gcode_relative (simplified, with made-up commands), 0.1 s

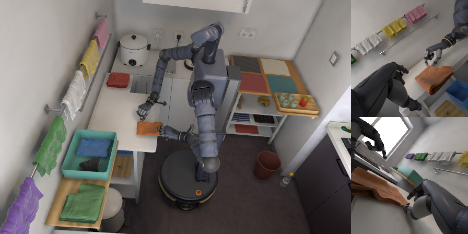R 421 -4 25, 28 68 -67, 26 62 74, 7, tips 15 31 124, 15 63 125, 6 43 74, -10 40 66, -22 40 59. L 269 137 65, 61 -22 -76, -73 22 -65, 62, tips 15 6 124, 15 -99 125, 7 -44 74, -10 -40 66, -21 -39 60. Base. Camera 253 1202 1370, -4 -69 -73, -99 -5 9

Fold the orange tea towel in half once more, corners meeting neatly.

T1 G91 G1 X0.0 Y0.0 Z0.0 A0.0 B0.0 C0.0 S6.8
T2 G91 G1 X6.1 Y-1.8 Z2.6 A1.0 B2.3 C1.9 S61.7
